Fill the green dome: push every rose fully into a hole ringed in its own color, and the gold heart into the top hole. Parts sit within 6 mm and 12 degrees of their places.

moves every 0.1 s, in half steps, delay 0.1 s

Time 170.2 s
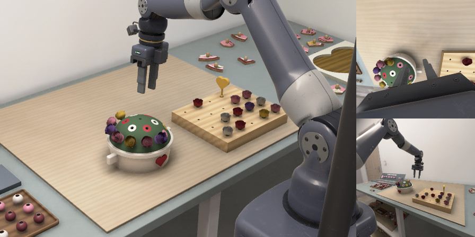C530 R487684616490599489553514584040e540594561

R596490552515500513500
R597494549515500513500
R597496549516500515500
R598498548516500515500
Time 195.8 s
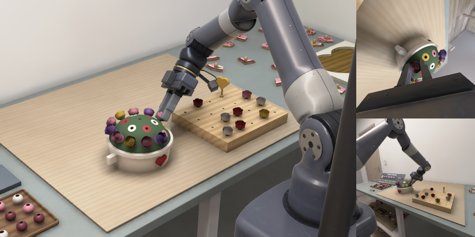C530 R495696594456572446540461417030e551596570

R503496501
R511488508
R520478519502500499509
R540466532506500495500
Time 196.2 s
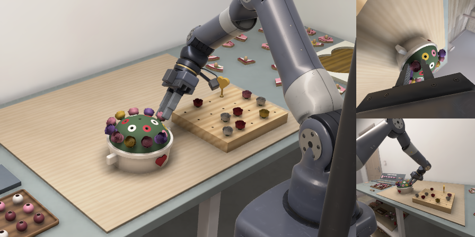C530 R496694595456572446540461417035e551596570

R559458545512500488500
R580464551520500482500
R596476552525500477500
R602492547525500477500
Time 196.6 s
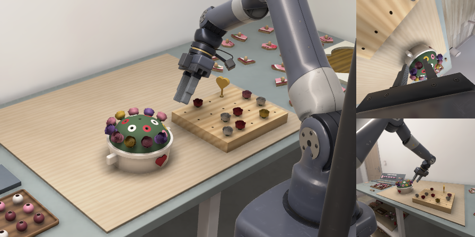C530 R510687605464582454536467413040e558591568

R605502543524500475500
R607508540526500475500
R609512539526500475500
R608518537526500475500
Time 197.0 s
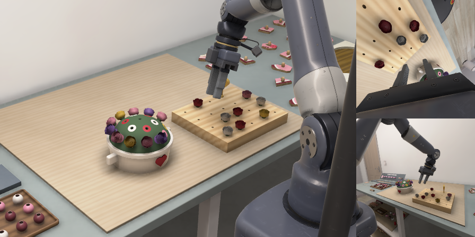C530 R533687614480593470530477407040e565585565

R608524535526500475500
R608530535526500476500
R606536532526500476500
R591542528526500475500
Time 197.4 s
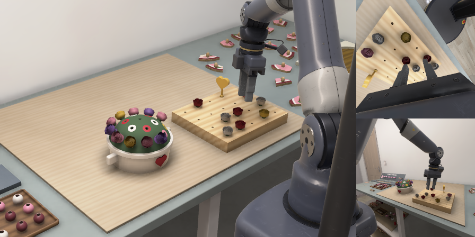C530 R556693622497599488527489404040e572582563

R570544522524500475500
R544550512518500482500
R520552504513500490500
R504540500
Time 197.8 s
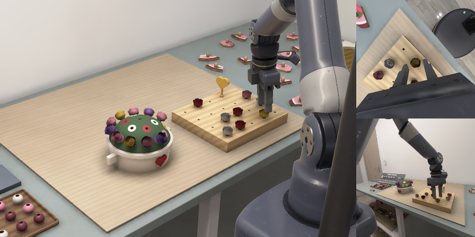C530 R569703626512599503525500403040e574583565

R502526499
R502512499
hold
hold
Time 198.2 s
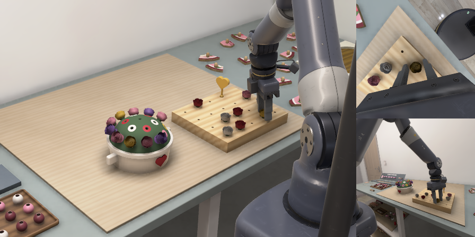C530 R569708626513599504526501403040e573586568

hold
hold
R499500498
hold
hold
R500498500
hold
hold
R501500497500500500476
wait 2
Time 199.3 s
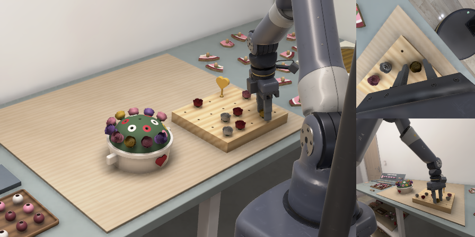C530 R569708626513599504526501403036e573586568

R500498500
hold
hold
R501492497
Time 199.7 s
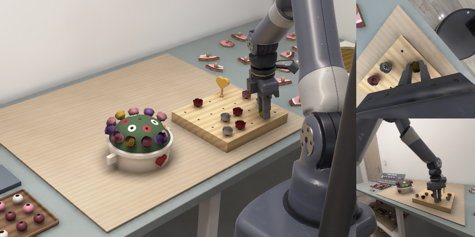C530 R569708626513599504525501403021e573586568

R501478497500500500494
R500462500
R500446500499502503500
R489442492494506510500
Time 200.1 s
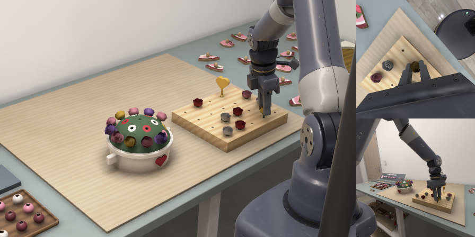C530 R569703626513599504525501403021e573584565

R470446479488510517500
R448456465484514523500
R429466454484516527500
R417472446482518528500
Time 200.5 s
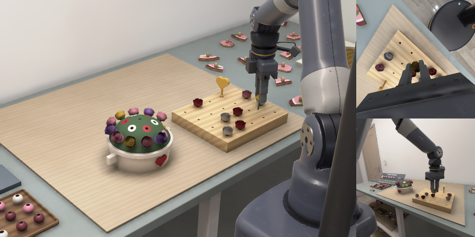C530 R563692622502600497519496402021e574579559

R413478442482518528500
R410484441482516528500
R413488442482516528500
R410492441482518528500
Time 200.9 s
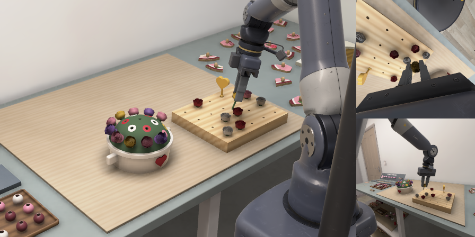C530 R544687610480597486508487401021e572576555

R410494441483518530500
R412496440483518530500
R413498442484518527500
R422502448483516526500
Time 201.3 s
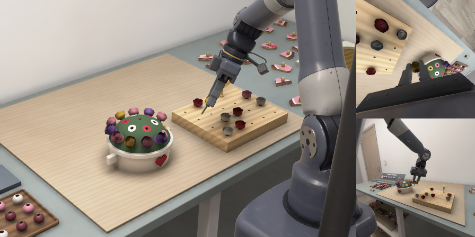C530 R524686598458588479499476403021e569576552

R436506458484516527500
R455508470485514525500
R473510480489510519500
R487508491494506510500
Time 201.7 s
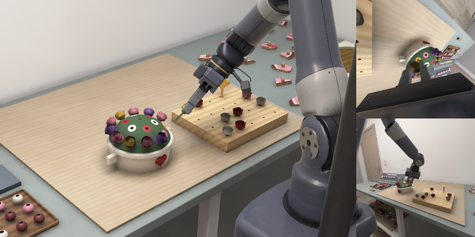C530 R510687589440576475494464407021e566577553

R496504497497504504500
hold
hold
hold
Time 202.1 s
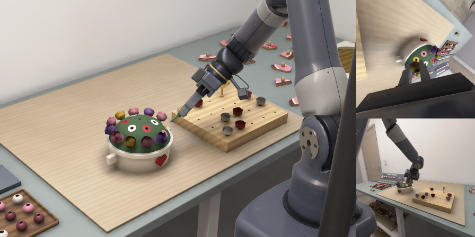C530 R508688588435572475492461408021e565578555

hold
R491508495501500502500
R483516493
R481516493501502502500
R484514494
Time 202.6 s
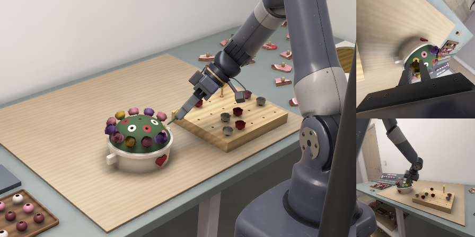C530 R506690587435572475493462408021e564579556

R484514494
R484514494
R481514493
R481516493
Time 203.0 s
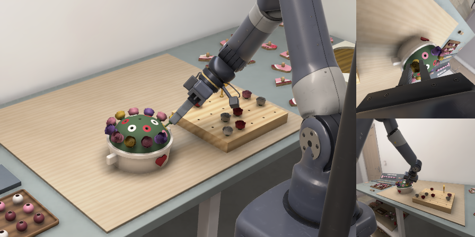C530 R502693587434571476492462408021e561581557

R484514494
R489510496
R494504496
hold
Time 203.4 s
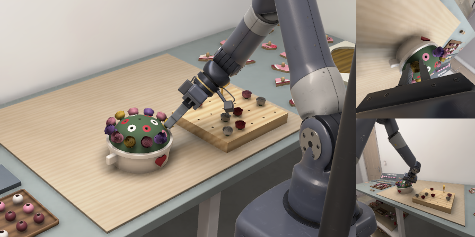C530 R499696586434571476492462408021e559582559

hold
R499500498500500500510
hold
R502498499
R504496500
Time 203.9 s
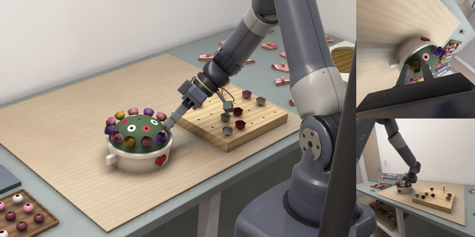C530 R499696586434571476492462408031e559582558

R512490503
R526480508501500497509
R549466519502500490500
R567458534504498480500
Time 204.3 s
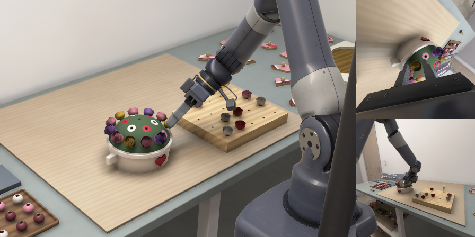C530 R502694587435572476492462408040e561581557

R577464554504498471500
R580478570505498464500
R579490582506498462500
R574498586506498462500
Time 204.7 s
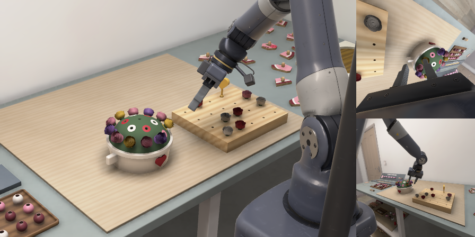C530 R517686597450584478486467407040e567577554

R572506590506498462500
R570510591508498461500
R567514590508498461500
R566516593508498461500
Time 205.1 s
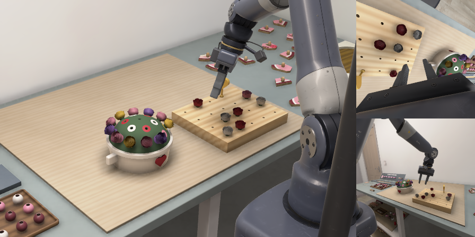C530 R533687616475595481479476405040e568581561

R566520593506498462500
R564524593506498462500
R561528591506498462500
R559532587508498461500
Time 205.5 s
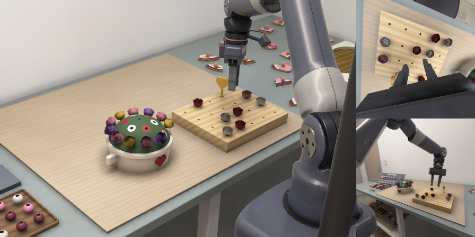C530 R547691636503599485475486404040e566592573

R552536577508498461500
R543540562507498463500
R524546537505498473500
R510548515503498483500
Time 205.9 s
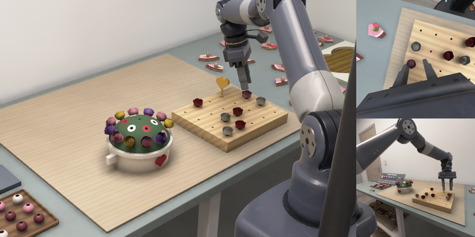C530 R559698652530595489474497404040e563609584

R504540503
R502526499
R502514499502500499500
hold
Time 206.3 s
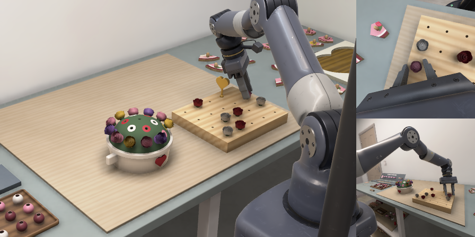C530 R560707654537592490474500403040e561616587

hold
hold
R501498497500500500476
hold
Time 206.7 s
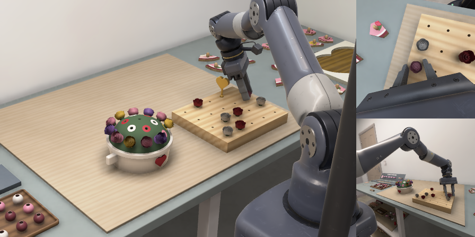C530 R560708654538592491474501403040e561616587

hold
hold
hold
hold
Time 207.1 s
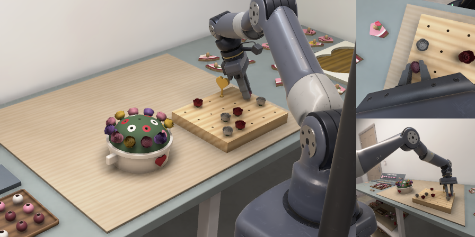C530 R560708654538592491474501403021e560616587

R499490498
R499478498
R501462497501500502500
R501448497
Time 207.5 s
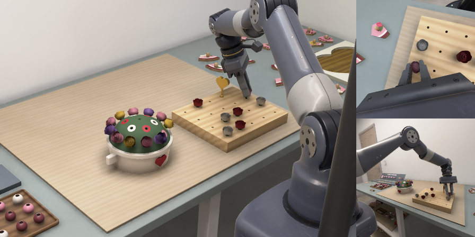C530 R560705654538592491474501403021e561615586

R495444485502502508500
R483448464501504517500
R472458440502506523500
R459468422501508526500
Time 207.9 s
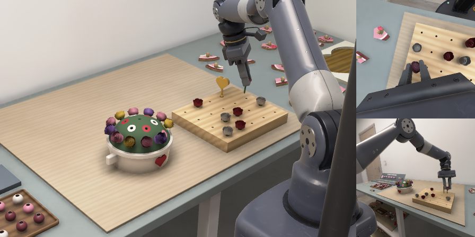C530 R558694649530595491472500404021e562605581

R451474410501508526500
R447480408503506525500
R446482404503506525500
R448486405501506526500
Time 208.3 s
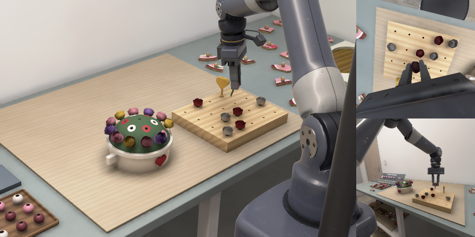C530 R546689631511599493468497405021e564588568

R446490406501506526500
R446492406501508526500
R445492407501508526500
R445494409503506525500
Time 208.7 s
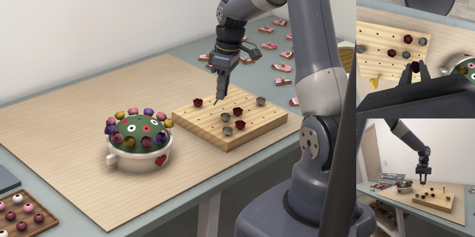C530 R534687611492600495464492407021e565577554

R445496407503506525500
R445496409501506526500
R445498411501506526500
R444500414501506526500
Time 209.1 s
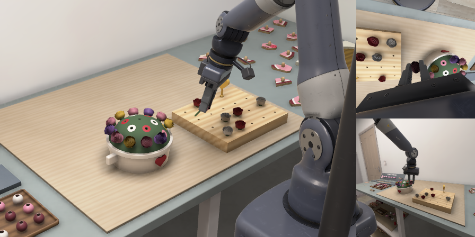C530 R522686591473596498461488409021e566570541

R448502423501506526500
R457504438503506525500
R468506456501504521500
R478508477501502515500
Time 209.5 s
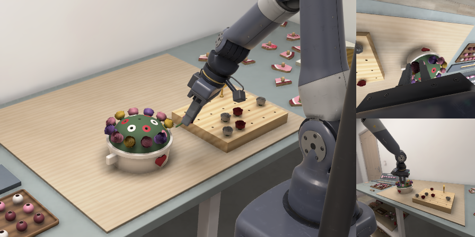C530 R511687576456590502460483410021e567567532

R488508493500502509500
hold
hold
R502498499
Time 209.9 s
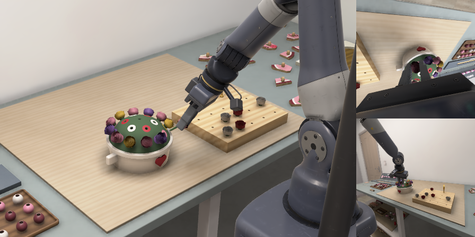C530 R508688574451587503460480411021e566568533

hold
R496504502
R486512504
R480514505
R482514504
R485514505
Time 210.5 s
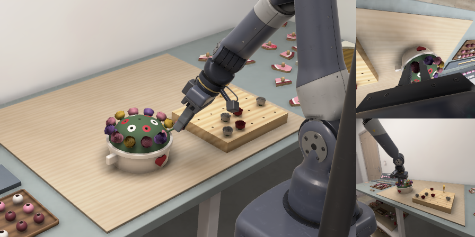C530 R506690575451587502460480410021e563569535

R485514505
R482514504
R482516504
R482514504
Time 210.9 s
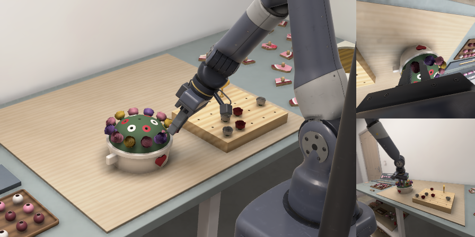C530 R502693576451587502460480410021e560571538

R486510504
R490506502
hold
hold
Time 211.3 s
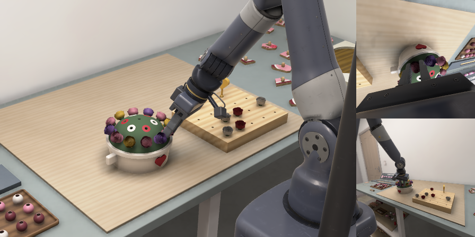C530 R499696576451587503460480410021e557572540

R500500500500500500510
R500498500
hold
R504496498
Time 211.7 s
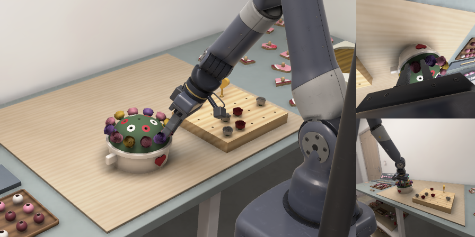C530 R499696576451587503460480410028e557572540

R512490497
R524482495
R544470495501494493500
R562462499502488486509
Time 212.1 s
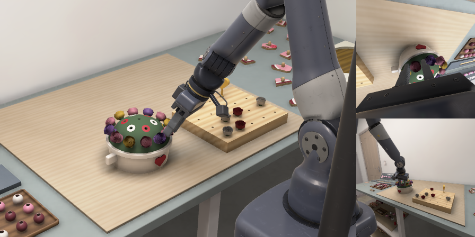C530 R502694576451587503460480410031e559571538

R580466519503484479500
R590478541504482471500
R590492559503480470500
R588502569503478470500
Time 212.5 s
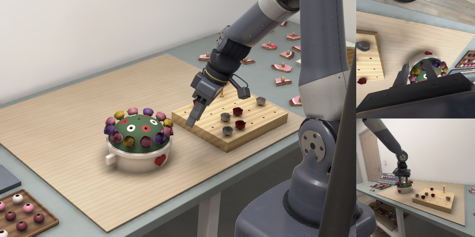C530 R517687579464593500468488406040e568567533

R585512572503478470500
R581518572503478470500
R576526572505478469500
R572534572505480469500
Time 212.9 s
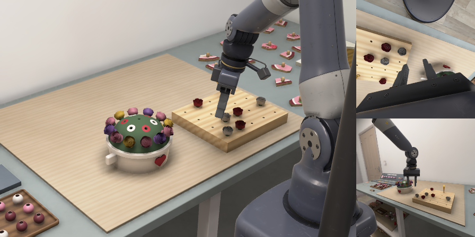C530 R536689594486599498481495402040e569570541

R560546562505480469500
R547556548504480471500
R526558527503484479500
R511554510501490488500
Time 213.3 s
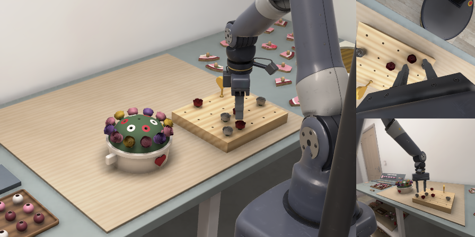C530 R549698607508600500496500400040e566577553

R503540501
R502526499502500499500
R502512499
hold
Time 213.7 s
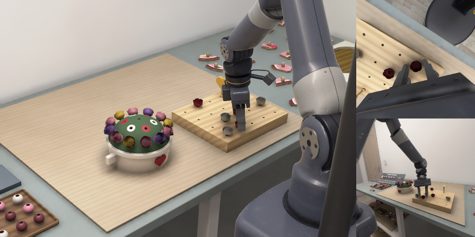C530 R550707608513599501500501400040e563582560

R499500498
hold
R500500500500500500473
hold
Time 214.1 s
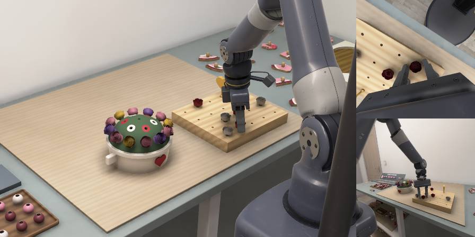C530 R550708608513599501500501400040e563582560

R502498499
hold
hold
hold
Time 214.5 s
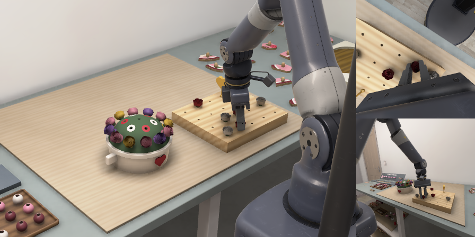C530 R550708608513599501500501400020e563582560

R500496500
R500484500
R501468497
R500446496502498499500
R495432494504494500500
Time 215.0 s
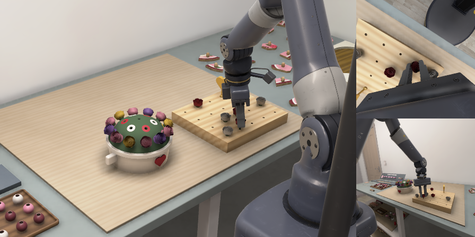C530 R550705608513599501500501400020e563580558

R477426480508488503500
R457428465511484504500
R437438452515484504500
R423452446515484504500
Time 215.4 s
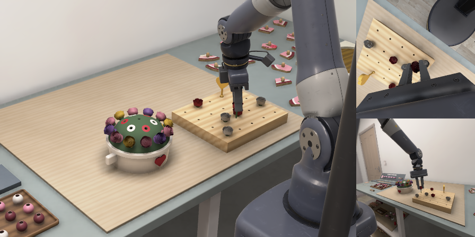C530 R547691606512599507506506400020e566572545

R416464440513482505500
R416472440513482505500
R414476439514482507500
R414482439514482507500
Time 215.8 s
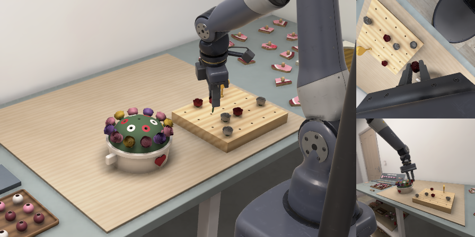C530 R527680592507598521520519404020e564567531

R414486439513482505500
R412488440513482505500
R413490442516482506500
R416494445516480506500
